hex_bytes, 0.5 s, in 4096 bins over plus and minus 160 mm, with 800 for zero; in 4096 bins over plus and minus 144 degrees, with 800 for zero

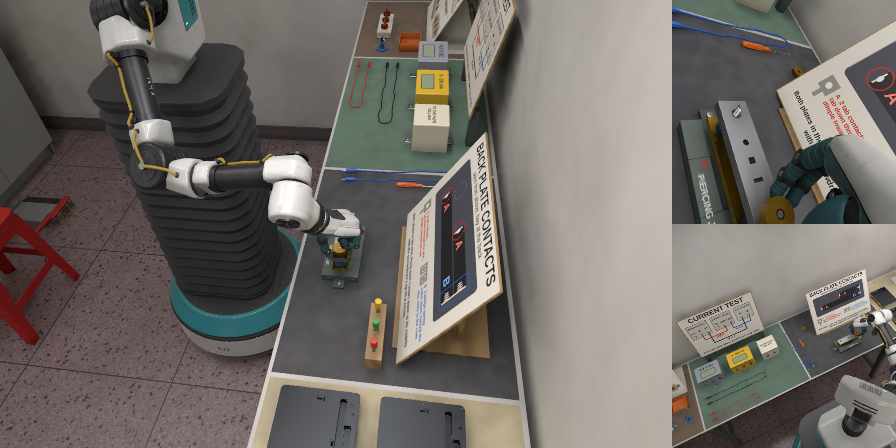R -35 789 707, -1 100 -1, 83 1 56, 31, tips 15 24 125, 24 70 125, 7 70 125, -10 40 66, -21 39 58. Base. Camera 877, -4 71 70, 100 5 0

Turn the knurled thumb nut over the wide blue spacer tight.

7FE8198097FE8005EFAC18008008008008008008008008008008008007F780980F800800800
